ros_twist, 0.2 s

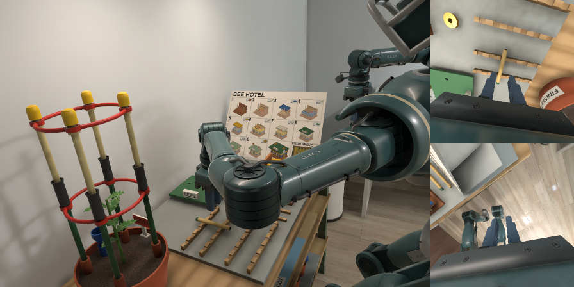R 329 -228 194, 0 1 -100, 3 -100 -1, 18. L 385 413 105, 10 4 -99, -36 93 0, 26. Base. Camera -202 807 566, 75 -54 -37, -61 -78 -11

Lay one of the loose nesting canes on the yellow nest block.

right_twist: {linear: {x: 0.000, y: 0.000, z: 0.000}, angular: {x: 0.00, y: 0.00, z: 0.00}}
right_gripper: {position: 0.018}
left_twist: {linear: {x: 0.003, y: -0.001, z: -0.036}, angular: {x: 0.00, y: 0.00, z: 0.00}}
left_gripper: {position: 0.026}
cmd_vel: {linear: {x: 0.000, y: 0.000}, angular: {z: 0.00}}
